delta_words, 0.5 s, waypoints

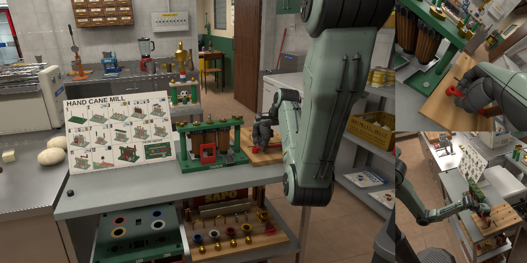R 240 491 974, 0 100 0, -23 0 97, 12, tips 20 42 148, 30 73 149, 8 73 149, -13 48 74. Camera 515, -2 39 92, 100 5 0

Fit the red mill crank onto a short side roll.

R up 66 cw 1 close 11t503527489i498487495m499487494r500502494
